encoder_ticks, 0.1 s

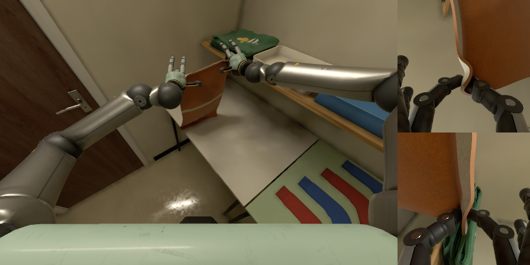R joints 100 39 -116 86 0 -25 98, 846 -146 1207, 92 31 -23, 17 22 96, 0, tips 0 -10 144, 23 78 145, 0 7 148, -23 78 145. L joints 58 33 -57 116 -29 -79 92, 687 83 1204, 95 -1 -33, -33 0 -95, 0, tips 0 10 145, 23 -78 145, 0 -7 148, -23 -78 145. Torso joints 825. Base. Head 0 53. Camera 131 0 1543, 60 0 -80, 0 -100 0
3183,2487,728,3021,2048,1766,3162,0,0,-10,144,23,78,145,0,7,148,-23,78,145,2703,2425,1395,3371,1714,1150,3095,0,0,10,145,23,-78,145,0,-7,148,-23,-78,145,825,0,0,2048,2048,2647

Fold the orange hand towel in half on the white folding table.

3197,2511,715,3055,2014,1769,3177,0,0,23,123,23,78,145,0,-42,106,-23,78,145,2643,2391,1447,3385,1690,1123,3083,0,0,-24,122,23,-78,145,0,41,106,-23,-78,145,826,0,0,2048,2046,2647
